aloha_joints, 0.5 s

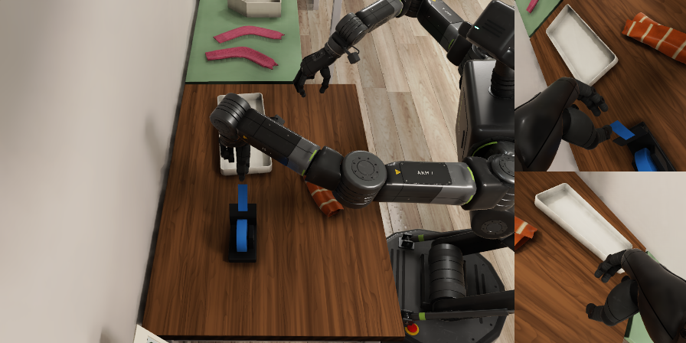R joints 112 58 -96 115 75 -63 42, 519 -200 109, 0 -1 -100, 94 35 -1, 44, tips 14 17 124, 24 77 125, 6 76 125, -10 40 66, -21 39 60. L joints 108 21 -82 39 102 -95 -59, 644 216 154, -7 34 -94, -18 92 34, 22, tips 15 -28 124, 24 -65 125, 6 -65 125, -10 -40 66, -21 -39 60. Torso joints 182. Base. Camera 421 1033 1078, 15 -66 -74, -98 -21 -1
[1.892, 0.372, -1.435, 0.684, 1.775, -1.656, -1.024, 0.23, 0.015, -0.028, 0.124, 0.024, -0.065, 0.125, 0.006, -0.065, 0.125, -0.010, -0.040, 0.066, -0.021, -0.039, 0.060, 1.956, 1.014, -1.668, 2.009, 1.301, -1.102, 0.726, 0.46, 0.014, 0.017, 0.124, 0.024, 0.077, 0.125, 0.006, 0.076, 0.125, -0.010, 0.040, 0.066, -0.021, 0.039, 0.060, 0.182, 0.000, 0.000, 0.000]

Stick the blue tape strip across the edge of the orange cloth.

[1.853, 0.443, -1.476, 0.777, 1.800, -1.595, -1.018, 0.23, 0.015, -0.027, 0.124, 0.024, -0.065, 0.125, 0.006, -0.065, 0.125, -0.010, -0.040, 0.066, -0.021, -0.039, 0.060, 1.956, 1.014, -1.668, 2.009, 1.302, -1.102, 0.726, 0.46, 0.015, 0.017, 0.124, 0.024, 0.077, 0.125, 0.007, 0.077, 0.125, -0.010, 0.040, 0.065, -0.021, 0.039, 0.060, 0.182, 0.000, 0.000, 0.000]
